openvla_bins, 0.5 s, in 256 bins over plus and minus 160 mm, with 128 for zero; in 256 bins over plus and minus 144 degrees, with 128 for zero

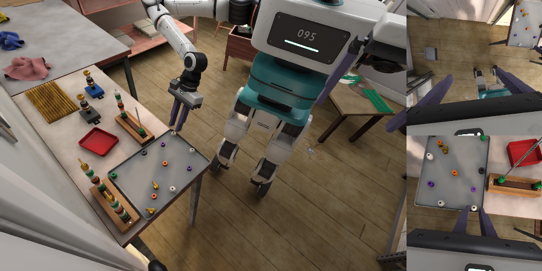R -110 -39 792, -33 76 55, -71 -59 38, 28. L 316 -51 416, -8 61 79, -87 -43 25, 128. Base. Camera 667, 8 -61 -79

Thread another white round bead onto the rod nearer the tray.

119 149 143 128 128 128 55 128 128 128 128 128 128 255 128 128 128
